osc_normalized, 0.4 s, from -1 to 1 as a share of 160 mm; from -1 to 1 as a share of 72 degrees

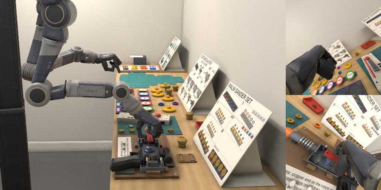R 405 -254 51, 0 0 -100, 97 -25 0, 10, tips 18 29 106, 18 64 108, 6 45 63, -10 43 56, -22 42 51. L 414 283 220, 62 -17 -77, -74 21 -64, 0, tips 21 -44 80, 17 -47 124, 6 -44 74, -10 -40 66, -22 -39 59. Base. Camera -35 -1525 614, 30 92 -27, 95 -30 1

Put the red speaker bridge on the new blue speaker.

[-0.008, -0.016, -0.056, -0.002, 0.001, -0.004, 1.00, 0.000, 0.000, 0.000, 0.000, 0.000, 0.000, 0.000, 0.000, 0.000, 0.000, 0.000, 0.000, 0.000, 0.000, 0.000, 0.000, 0.000, 0.000, 0.000, 0.000, 0.000, 1.00, 0.000, 0.000, 0.000, 0.000, 0.000, 0.000, 0.000, 0.000, 0.000, 0.000, 0.000, 0.000, 0.000, 0.000, 0.000, 0.000, 0.000, 0.000]
